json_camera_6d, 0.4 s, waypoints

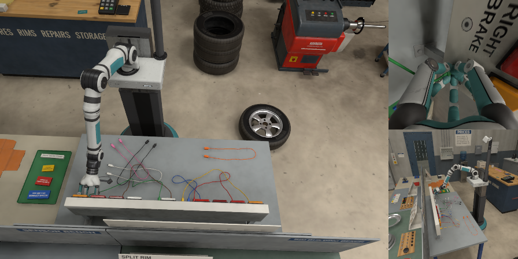R -571 383 1390, -16 99 1, -63 -10 -77, 5, tips 0 -16 145, 6 -6 140, 5 4 139, -4 8 141, -14 4 142. Base. Camera 2393, 4 -54 -84
{"arm": {"position": [-0.571, 0.383, 1.390], "rotation": [0.759, 0.132, -0.638, -0.630, -0.097, -0.770], "gripper": 0.005, "thumb": [0.000, -0.016, 0.145], "index": [0.006, -0.006, 0.140], "middle": [0.005, 0.004, 0.139], "ring": [-0.004, 0.008, 0.141], "little": [-0.014, 0.004, 0.142]}, "base": [0.000, 0.000, 0.000]}

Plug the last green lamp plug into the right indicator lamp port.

{"arm": {"position": [-0.572, 0.382, 1.390], "rotation": [0.758, 0.140, -0.637, -0.631, -0.090, -0.771], "gripper": 0.003, "thumb": [0.000, 0.003, 0.132], "index": [-0.011, 0.003, 0.126], "middle": [-0.006, -0.007, 0.127], "ring": [0.007, -0.010, 0.124], "little": [0.010, 0.006, 0.124]}, "base": [0.000, 0.000, 0.000]}
